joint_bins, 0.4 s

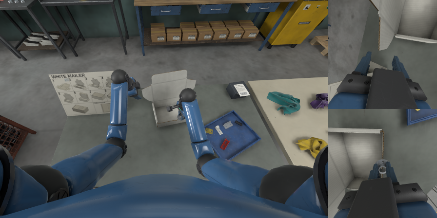R joints -14 12 102 -1 -110 79, 498 -112 119, 6 1 -100, -90 -43 -6, 23. L joints -2 22 99 10 -99 -74, 622 163 197, 35 -18 -92, -93 -21 -31, 63. Torso joints 729. Base. Head 0 58. Camera 99 0 841, 53 0 -85, 0 -100 0

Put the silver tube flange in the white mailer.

95 159 79 128 137 190 1 128 128 128 128 128 128 170 128 128 128 128 128 128
